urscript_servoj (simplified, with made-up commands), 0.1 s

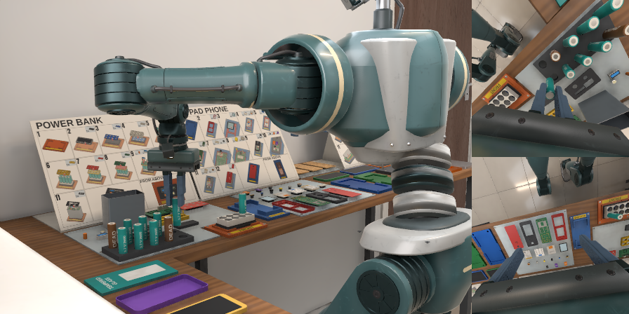R joints 90 44 -76 125 -82 101 -98, 347 -140 217, 0 0 -100, 0 100 0, 110. L joints 94 64 -107 118 85 -77 0, 391 273 88, 1 0 -100, 81 58 0, 17. Torso joints 347. Base. Camera -625 949 402, 75 -64 -17, -65 -76 -2
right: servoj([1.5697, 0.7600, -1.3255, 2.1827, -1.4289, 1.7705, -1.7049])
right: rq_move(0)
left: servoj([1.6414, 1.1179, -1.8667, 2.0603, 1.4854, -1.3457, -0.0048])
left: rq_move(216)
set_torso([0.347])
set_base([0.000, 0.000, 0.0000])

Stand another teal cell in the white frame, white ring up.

left: servoj([1.6444, 1.0505, -1.8399, 2.1348, 1.4877, -1.3726, 0.1703])
left: rq_move(255)
set_base([0.000, 0.000, -0.0005])
